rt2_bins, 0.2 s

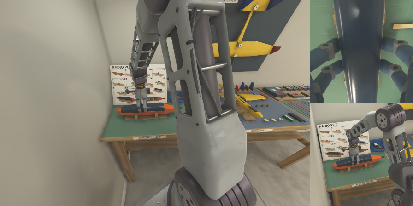R 783 -49 937, -1 -2 -100, 90 -45 0, 48, tips 19 -33 146, 18 32 146, -18 32 146, -18 -32 147. Base. Head -30 38. Camera 296 146 1368, 68 -40 -61, -51 -86 0

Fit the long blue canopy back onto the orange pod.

0 127 127 126 129 127 128 188 128 128 128 128 128 128 128 128 128 128 128 128 128 128 128 128 128
